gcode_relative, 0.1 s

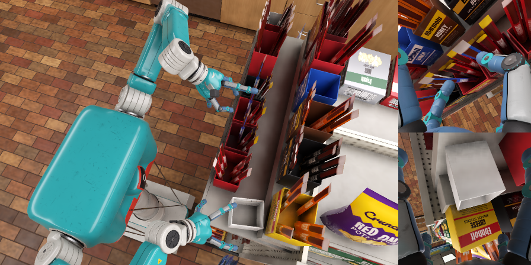R 440 -35 129, 58 40 -71, 32 68 65, 126, tips 0 -82 118, 82 0 118, 0 82 118, -82 0 118. L 372 290 288, 76 1 -65, 1 -100 0, 43, tips 0 28 123, 95 0 110, 0 -28 123, -95 0 110. Camera 412 -115 974, -13 37 -92, 95 32 -1

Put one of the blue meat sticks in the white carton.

T1 G91 G1 X3.1 Y7.7 Z-1.9 A-1.6 B-3.4 C-1.4 S126.1
T2 G91 G1 X-0.3 Y0.0 Z0.1 A0.0 B0.0 C0.0 S43.7
